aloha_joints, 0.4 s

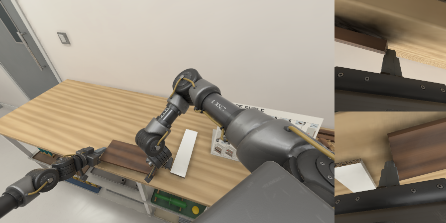R joints 86 14 -127 117 -69 -36 -120, 439 -190 35, 30 -14 -94, 70 70 11, 0. L joints 59 23 -93 69 -9 -1 70, 668 33 35, 49 -69 -53, 79 61 -7, 0. Torso joints 856. Base. Head -31 42. Camera 123 -43 699, 64 -38 -67, -51 -86 0
[1.025, 0.396, -1.624, 1.200, -0.154, -0.014, 1.223, 0.00, 1.494, 0.248, -2.220, 2.035, -1.210, -0.622, -2.098, 0.00, 0.856, 0.000, 0.000, 0.000, -0.539, 0.732]

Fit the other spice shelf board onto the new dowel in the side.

[1.151, 0.474, -1.605, 1.420, -0.261, -0.105, 1.338, 0.00, 1.693, 0.243, -2.176, 2.207, -1.269, -0.485, -1.963, 0.00, 0.856, 0.000, 0.000, 0.000, -0.541, 0.732]
